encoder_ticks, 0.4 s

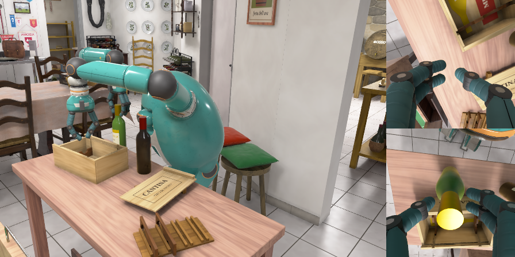R joints 132 40 -65 119 117 -92 -8, 285 22 1046, 0 0 -100, -49 87 0, 45, tips 0 -32 146, 12 30 147, -12 30 147. L joints 132 85 -91 105 -67 94 -133, 468 279 1047, 0 0 -100, -100 1 0, 13, tips 0 15 145, 12 -15 146, -12 -15 146. Torso joints 413. Base. Camera 583 1385 1441, -42 -85 -33, -90 43 3
3546,2501,1305,3407,3383,1001,1956,45,0,-32,146,12,30,147,-12,30,147,3552,3018,1017,3245,1291,3114,533,13,0,15,145,12,-15,146,-12,-15,146,413,0,0,2048

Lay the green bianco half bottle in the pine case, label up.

3545,2501,1305,3408,3382,1003,1957,35,0,-27,146,12,25,147,-12,25,147,3552,3018,1017,3245,1291,3114,533,13,0,15,145,12,-14,146,-12,-15,146,413,0,0,2048
